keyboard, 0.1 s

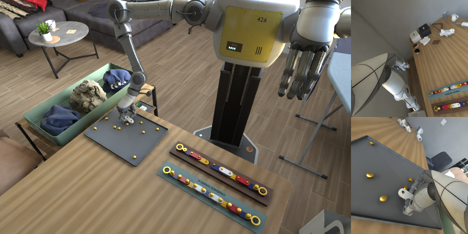R -262 843 832, 0 100 0, -74 0 -67, 8, tips 17 35 122, 18 71 123, 7 49 68, -11 47 60. L 251 281 411, 0 100 0, 37 0 93, 104, tips 9 10 133, 25 -112 135, 6 -113 135, -11 -113 131. Base. Camera 863, -1 71 71, 100 1 0

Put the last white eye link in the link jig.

R> d3 r9 s3 q1 x8
